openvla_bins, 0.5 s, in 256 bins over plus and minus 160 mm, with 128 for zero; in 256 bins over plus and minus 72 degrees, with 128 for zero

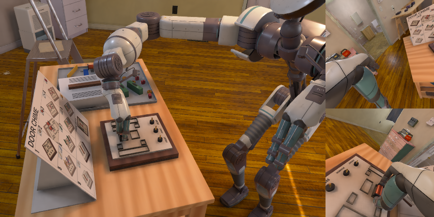R -154 89 1042, -5 81 58, 30 57 -77, 23, tips 22 28 153, 23 86 154, 9 56 79. L 304 89 663, -5 82 57, 72 -37 59, 119, tips 22 14 152, 30 -130 154, 6 -130 154. Base. Camera 732, 5 -82 -57

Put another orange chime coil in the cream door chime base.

128 128 128 128 128 128 60 128 126 128 128 131 128 128 127 134 128 128 128 128 128 128 255 128 128 128 128 128 128 128 128 128 128 128 128
